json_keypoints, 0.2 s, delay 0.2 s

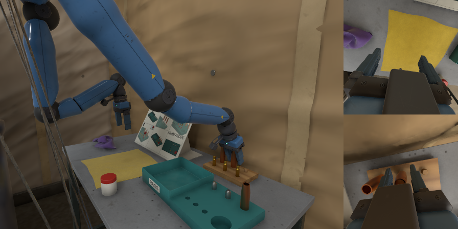R 709 -227 54, 42 -1 -91, -2 -100 0, 44. L 382 216 171, 9 0 -100, 0 -100 0, 94. Base. Camera -5 -685 399, 60 78 -18, 79 -61 0
{"right": {"points": [658.3, -225.5, 162.7, 709.8, -194.6, 54.0, 708.5, -258.8, 54.1]}, "left": {"points": [371.4, 215.7, 290.8, 381.7, 158.7, 171.3, 381.6, 272.7, 171.3]}, "base": [0.0, 0.0, 0.000]}

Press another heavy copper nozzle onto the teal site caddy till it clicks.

{"right": {"points": [658.8, -225.6, 163.1, 709.8, -215.2, 54.4, 709.3, -238.4, 54.4]}, "left": {"points": [371.3, 215.7, 291.1, 381.6, 158.7, 171.5, 381.4, 272.7, 171.5]}, "base": [-0.1, 0.1, 0.000]}
